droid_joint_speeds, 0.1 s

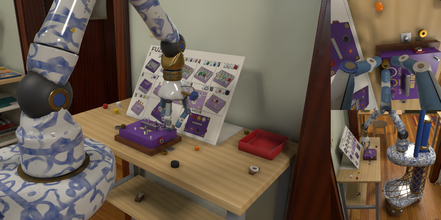R joints 0 22 -8 119 5 39 -153, 451 -49 61, 0 0 -100, -78 63 0, 21, tips 0 -18 146, 16 9 146, -16 9 146. Torso joints 532. Base. Camera -272 -591 432, 74 58 -34, 62 -78 0

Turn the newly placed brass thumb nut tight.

[0.00, 0.00, 0.00, 0.00, 0.00, 0.00, 0.00, 0.90, 0.000, 0.046, 0.000, -0.041, -0.021, 0.000, 0.039, -0.017, -0.002, 0.000, 0.000, 0.000, 0.00]
